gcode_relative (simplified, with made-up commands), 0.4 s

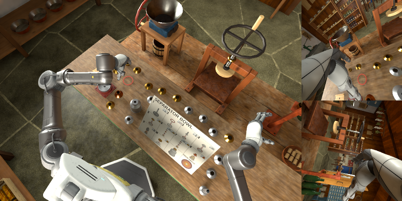R 604 -573 342, 53 -76 -37, 85 49 21, 104, tips 9 -10 133, 25 112 135, 7 113 135, -11 113 131. L 644 198 261, 0 0 -100, -100 0 0, 73, tips 9 10 133, 17 -112 134, 6 -47 80, -11 -43 72. Base. Camera 173 -191 1155, 37 18 -91, 43 -90 0

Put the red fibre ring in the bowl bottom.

T1 G91 G1 X-36.7 Y-54.5 Z-83.2 A35.1 B12.3 C-10.8 S103.7
T2 G91 G1 X0.3 Y-0.2 Z-0.2 A0.0 B0.0 C0.0 S73.5
